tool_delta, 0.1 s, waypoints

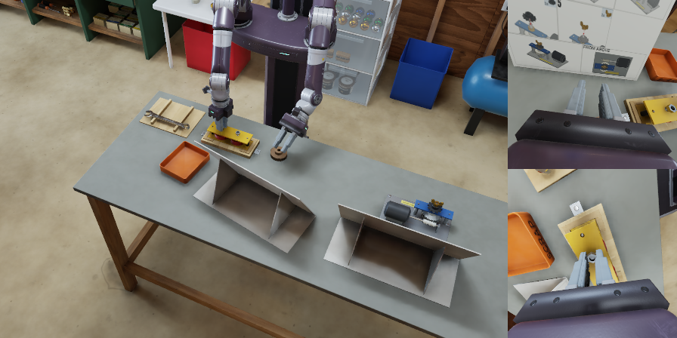R -116 1370 1401, 0 100 -1, 61 1 80, 16. L 111 1333 1252, -53 56 -64, -77 0 63, 28. Base. Camera 1452, 1 76 65, 100 -1 0

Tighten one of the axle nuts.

R500500499500500559484 L500500501499500501500 B500500500
